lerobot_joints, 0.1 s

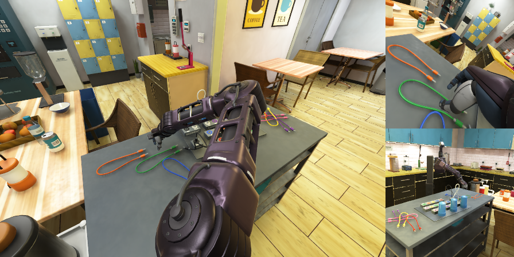R joints 56 109 -86 105 57 -30 69, 332 -555 114, 12 10 -99, 72 -69 2, 16, tips 13 19 104, 12 60 105, 5 36 62, -8 33 55, -18 33 50. Torso joints 722. Base. Head -78 37. Camera 67 -89 597, 16 -78 -60, -98 -20 0
{"j1.pos": 55.6, "j2.pos": 109.2, "j3.pos": -85.6, "j4.pos": 104.8, "j5.pos": 57.3, "j6.pos": -29.6, "j7.pos": 69.0, "grip.pos": 20, "thumb_x.pos": 12.7, "thumb_y.pos": 19.4, "thumb_z.pos": 104.3, "index_x.pos": 12.5, "index_y.pos": 59.7, "index_z.pos": 105.4, "middle_x.pos": 5.5, "middle_y.pos": 36.4, "middle_z.pos": 62.2, "ring_x.pos": -8.3, "ring_y.pos": 33.4, "ring_z.pos": 55.4, "little_x.pos": -17.6, "little_y.pos": 33.3, "little_z.pos": 49.7, "t1.pos": 721.8, "forward.pos": 0.0, "left.pos": 0.0, "turn_left.pos": 0.0, "pan.pos": -78.2, "tilt.pos": 37.1}

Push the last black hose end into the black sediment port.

{"j1.pos": 55.4, "j2.pos": 110.1, "j3.pos": -88.4, "j4.pos": 101.4, "j5.pos": 57.3, "j6.pos": -30.6, "j7.pos": 75.0, "grip.pos": 20, "thumb_x.pos": 12.6, "thumb_y.pos": 18.6, "thumb_z.pos": 104.3, "index_x.pos": 12.2, "index_y.pos": 59.4, "index_z.pos": 105.4, "middle_x.pos": 5.4, "middle_y.pos": 36.5, "middle_z.pos": 61.8, "ring_x.pos": -8.4, "ring_y.pos": 33.4, "ring_z.pos": 55.3, "little_x.pos": -18.2, "little_y.pos": 33.3, "little_z.pos": 49.1, "t1.pos": 721.8, "forward.pos": 0.0, "left.pos": 0.0, "turn_left.pos": 0.0, "pan.pos": -78.2, "tilt.pos": 37.1}
